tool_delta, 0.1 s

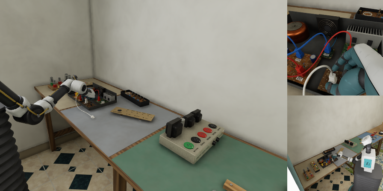R -411 466 1114, -44 79 42, 69 0 72, 15, tips 15 26 124, 16 68 125, 6 44 69, -10 41 62, -22 40 57. Base. Camera 522, 2 35 94, 100 -5 0

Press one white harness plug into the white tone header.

R503499492500500500505t500498500i499503500m500500502r500500501l500500502 B500500500
